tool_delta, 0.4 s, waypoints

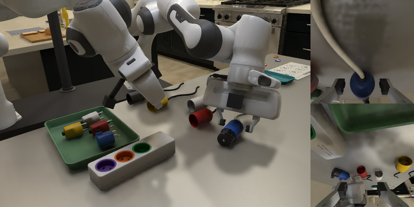R -26 287 669, 42 89 17, -38 0 93, 54. L 192 371 658, -22 93 -30, 81 0 -59, 62. Camera 400, -3 41 91, 100 6 0

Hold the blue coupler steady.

R500500500 L500500506500500499463
